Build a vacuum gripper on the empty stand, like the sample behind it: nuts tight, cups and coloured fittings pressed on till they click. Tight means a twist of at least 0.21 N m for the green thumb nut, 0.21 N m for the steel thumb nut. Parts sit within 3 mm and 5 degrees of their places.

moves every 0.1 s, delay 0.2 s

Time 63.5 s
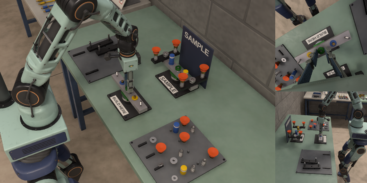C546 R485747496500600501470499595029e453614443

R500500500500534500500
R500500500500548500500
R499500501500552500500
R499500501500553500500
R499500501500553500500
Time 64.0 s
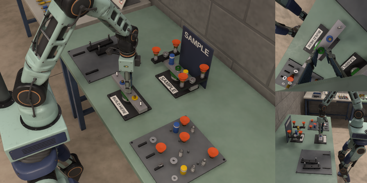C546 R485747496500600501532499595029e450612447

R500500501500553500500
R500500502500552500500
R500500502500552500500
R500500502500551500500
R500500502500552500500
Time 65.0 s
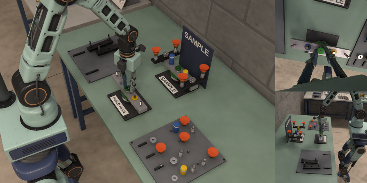C546 R484747496500600501564500423029e441610459

R502500502500552500500
R502500502500553500500
R502500501500553499500
R502500501500553499500
R502499501500552500500
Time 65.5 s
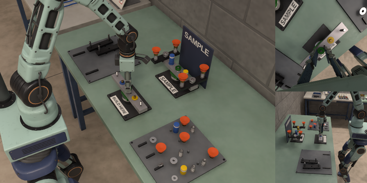C546 R484747496500600501478501402029e437610464

R501499501500552500500
R501499500500553499500
R501499500499552500500
R501499500500553500500
R501499500500553500500
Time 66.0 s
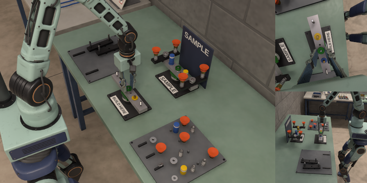C546 R485747496500600501403500475029e433611470

R500499500500541500500
R500499500499519500500
hold
R500499500500500500500
hold
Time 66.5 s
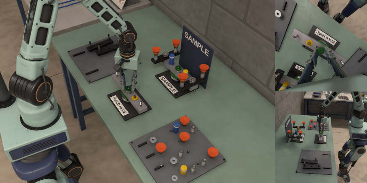C546 R485747496500600501402500522029e430612474

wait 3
R500500500
hold
hold
R500500500500500500510
R500500500500500500508
hold
hold
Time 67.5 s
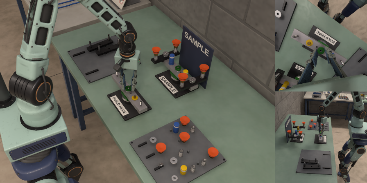C546 R485747496501600501402500522037e430612474

R500500500500488500500
R500500500500468500500
R500500500500454500500
R500500500500448500500
R500500500500449500500
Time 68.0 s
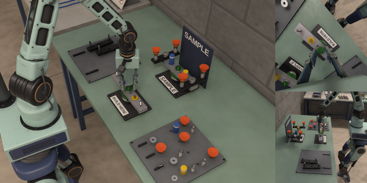C546 R485747496501600501404501471037e432611471

R500500500500449500500
R500500499500449500500
R500500500500448500500
R500500500500449500500
R500500500500449500500
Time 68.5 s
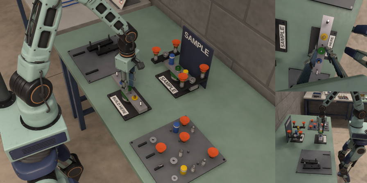C546 R485747496501600501462501407037e436610465

R500500500500450500500
R500500500500450500500
R500500500500449500500
R500500500500449500500
R500500500500448500500
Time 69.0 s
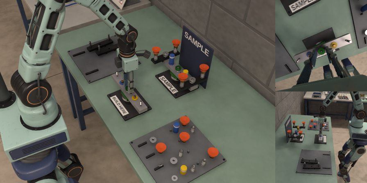C546 R485747496501600501556500417037e440610460

R500500500500449501500
R500500500500449500500
R500501500500449500500
R499500500500450500500
R501500500500449500500
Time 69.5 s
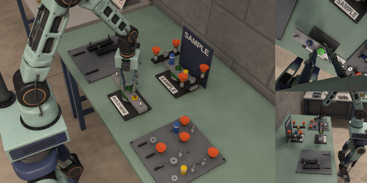C546 R485747496500600501600500501037e444611455

R500500499500448500500
R500500500500449500500
R500500500500450500500
R500500500500450500500
R500500500500462500500
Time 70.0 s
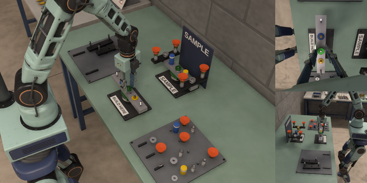C546 R485747496500600501554499584037e449612449

R500500500500482500500
R500500500500495500500
hold
R500500500500501500481
hold
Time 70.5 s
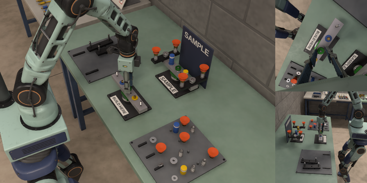C546 R485747496500600501522499598037e451613447

hold
hold
hold
hold
R500500501500512500500
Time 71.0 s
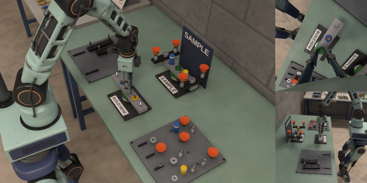C546 R485747496500600501522499597029e451613447

R500500501500533500500
R500500501500548500500
R500500501500551500500
R500500501500552500500
R500500501500552500500
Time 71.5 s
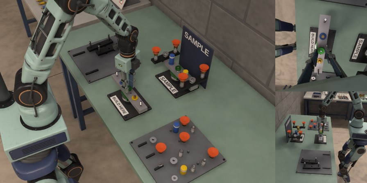C546 R485747496500600501582499558029e448611451

R500500501500553500500
R500500502500552500500
R500500502500552500500
R501500502500554500500
R501500502500553500500
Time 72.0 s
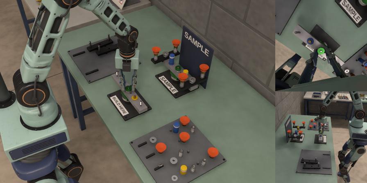C546 R485747496500600501596500473029e443610456

R501500502500553499500
R501500501500552499500
R501500501500552499500
R501500501500553499500
R501500501500554500500
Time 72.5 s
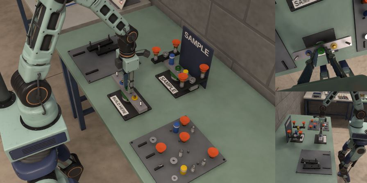C546 R484747496500600501520501402029e439610462

R501500501500554500500
R501499501500552500500
R501499501500552499500
R501499501500552499500
R501499501500553500500
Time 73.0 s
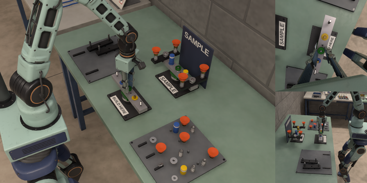C546 R485747496500600501435501424029e435611467

R501499501500553500500
R501499501500553500500
R500499501500552500500
R500499500500540500500
R500499499500520500500
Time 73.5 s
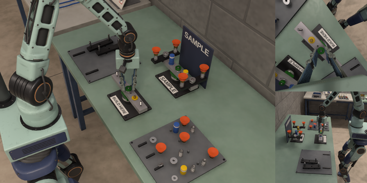C546 R485747497500600501402500521029e431612473

hold
hold
R500500500500508500500
R500500500500514500500
R500500500500511500500
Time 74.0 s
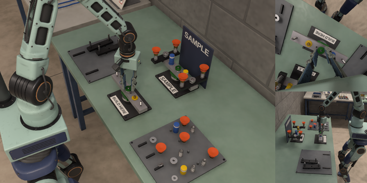C546 R485747496501600501406500534028e430612474

hold
hold
hold
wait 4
R499501500500508500500
R499500500500514500500
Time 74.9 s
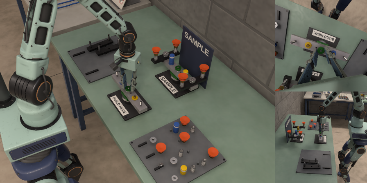C546 R485747496501600501409500542028e429612475

R499500500500511500500
hold
hold
R499500500500502501511
hold
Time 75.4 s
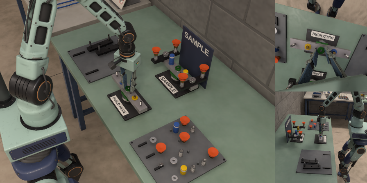C546 R485747496501600501415500553029e429612476

hold
hold
R500499500
R500492500
R499484502500498500500
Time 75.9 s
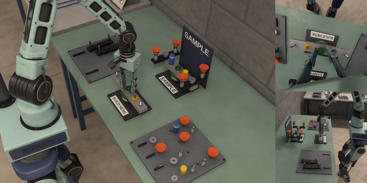C546 R485747496500600501416500554040e429612476

R496475510500492500500
R492473521499484500500
R486484537499472500500
R480498549500463500500
R478505556500458500500
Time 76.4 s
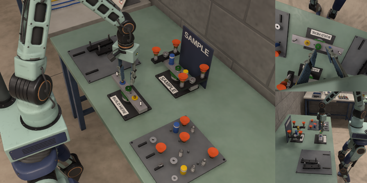C546 R481736506500600501405500531040e423609472

R477507557500457500500
R477508557500457500500
R477507556501457500500
R477507556501457500500
R477507557501457500500
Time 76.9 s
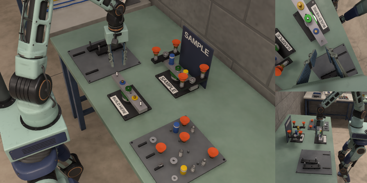C546 R469739534501600500409500460040e423615484

R478508557501457501500
R478507556500458501500
R478507555501458500500
R477507555501458500500
R478507555501458500500
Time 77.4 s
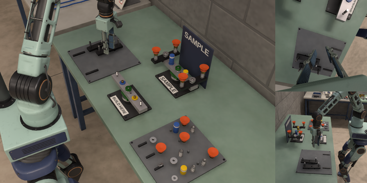C546 R456743565500600499469499405040e425628499

R479508555501459501500
R480510550501463501500
R484513541501469500500
R489519526502480500500
R494524514501489500500
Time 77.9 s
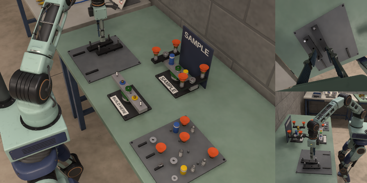C546 R443749596500600499547499412040e427650515

R499522506
R500516502501499500500
R500508500
R500504499
R500502500
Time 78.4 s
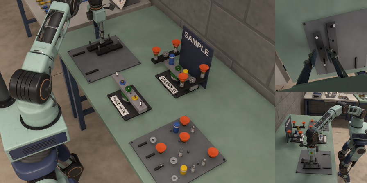C546 R442758599500600500556500417040e427658518

R501501500
hold
hold
hold
R499505500
R499510500
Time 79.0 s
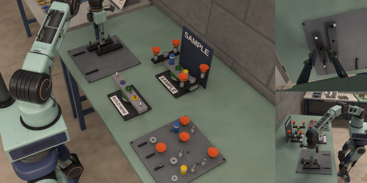C546 R442759599500600500556501417040e427658518

R499513500
R500513500
R500511500
R500507500
R500503500
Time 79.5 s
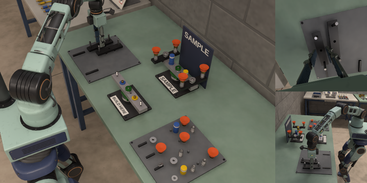C546 R442765599500600500556500417040e427662519

hold
hold
R500500500500500500481
hold
hold
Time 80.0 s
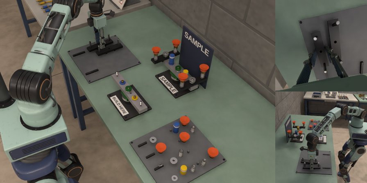C546 R442766599500600500556500417034e427662519

hold
hold
hold
R500492500
R501481498
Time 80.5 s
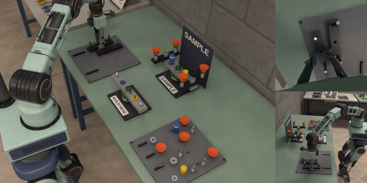C546 R442766599500600500556500417033e427662519

R503466491
R507457480
R513461464500501500500
R517473451
R520481444499502501500
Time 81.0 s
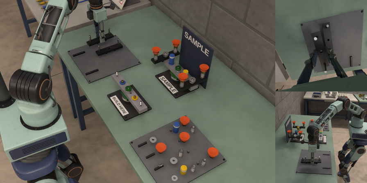C546 R445749591500600501556501417033e428644511

R520485443
R520488443499501500500
R520488442499502500500
R520487442
R520487443498501500500
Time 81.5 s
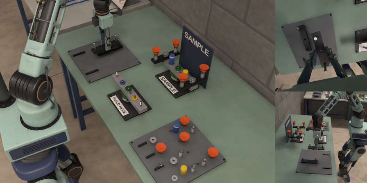C546 R456741559500600502553502415033e431622489

R521488443499501500500
R520488446499502500500
R517489452
R514492460
R510500470
